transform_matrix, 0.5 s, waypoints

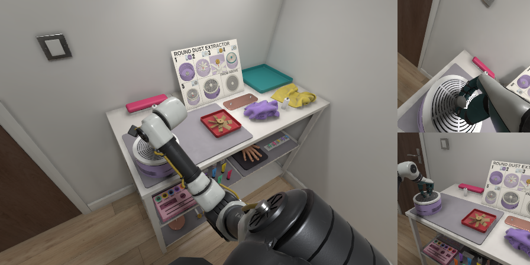R 499 -315 914, 0 0 -100, 99 -17 0, 21, tips 15 28 124, 23 65 126, 6 63 125, -10 43 56, -22 42 51. Base. Head -47 42. Camera 75 -65 1425, 47 -54 -69, -73 -68 4
matrix: 0.169 0.986 -0.003 0.499 0.986 -0.169 0.001 -0.315 0.001 -0.003 -1.000 0.914; gripper: 0.021; thumb: 0.015 0.028 0.124; index: 0.023 0.065 0.126; middle: 0.006 0.063 0.125; ring: -0.010 0.043 0.056; little: -0.022 0.042 0.051
base: 0.000 0.000 0.000
head: -0.817 0.728

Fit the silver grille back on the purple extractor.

matrix: 0.169 0.986 -0.002 0.498 0.986 -0.169 0.001 -0.315 0.000 -0.002 -1.000 0.903; gripper: 0.006; thumb: 0.019 0.055 0.115; index: 0.021 0.049 0.120; middle: 0.005 0.051 0.120; ring: -0.010 0.042 0.056; little: -0.021 0.041 0.051
head: -0.814 0.728
